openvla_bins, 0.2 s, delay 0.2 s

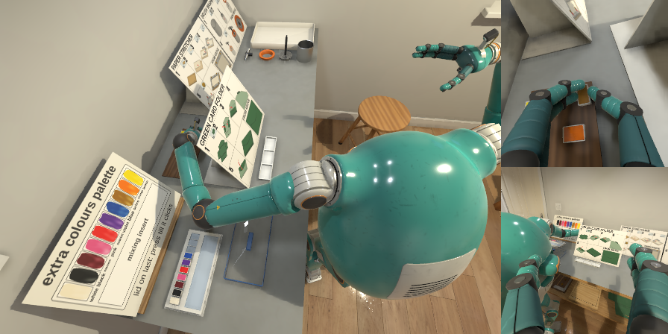R 530 -287 685, -97 23 6, -18 -88 43, 126, tips 0 -75 146, 12 74 147, -12 74 147. L -225 -161 1092, 11 -31 95, 94 34 0, 8, tips 0 13 145, 12 -7 144, -12 -17 147. Base. Camera 847, -7 -53 -84

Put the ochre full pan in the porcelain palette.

128 128 128 128 128 128 255 128 128 128 128 128 128 128 128 128 122 136 107 128 131 132 0 128 128 128 128 128 128 128 128 128 128 128 128
